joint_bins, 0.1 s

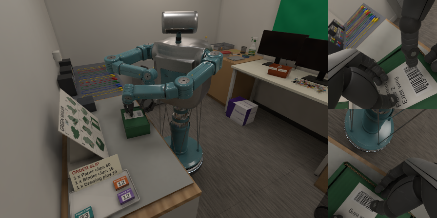R joints 94 18 -96 117 76 -88 -39, 388 -65 917, 55 -41 -73, -52 51 -69, 16, tips 15 31 124, 21 62 125, 4 63 125. L joints 86 -3 -87 60 110 -67 -64, 452 -120 899, 0 0 -100, 48 88 0, 30, tips 17 -25 124, 21 -69 125, 4 -71 124. Torso joints 283. Base. Camera 1080 555 1493, -70 -47 -54, -55 84 -1

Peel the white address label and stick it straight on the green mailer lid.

129 133 130 136 131 124 140 54 128 126 128 128 130 128 128 130 128 129 129 128 129 128 128 129 93 128 128 128 128 128 128 128 128 128 128 128 128 128
